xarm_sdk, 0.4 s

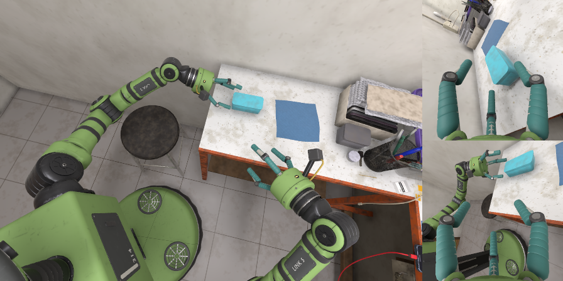R 534 -5 162, 2 88 -47, 97 -14 -22, 86. L 627 234 66, 69 -66 -31, -71 -52 -47, 83. Camera 341 -47 679, 19 27 -94, 85 -53 2
right.set_servo_cartesian([534.2, -5.2, 162.4, -155.0, -59.1, 60.2])
right.set_gripper_position(719)
left.set_servo_cartesian([627.3, 233.7, 66.1, -123.2, -55.5, -105.4])
left.set_gripper_position(694)

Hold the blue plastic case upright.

right.set_servo_cartesian([534.9, -5.2, 161.9, -155.0, -59.0, 60.2])
left.set_servo_cartesian([648.1, 210.2, 42.9, -123.8, -55.1, -104.5])
